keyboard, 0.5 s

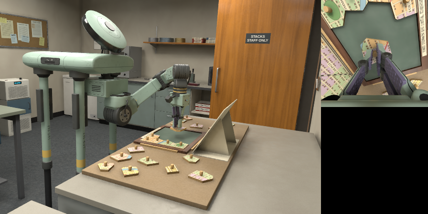R 98 314 1183, 1 100 1, -68 0 73, 8. Base. Camera 403, 1 20 98, 100 -4 0

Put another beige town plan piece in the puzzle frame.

> a49 f25 s37 q6 x8
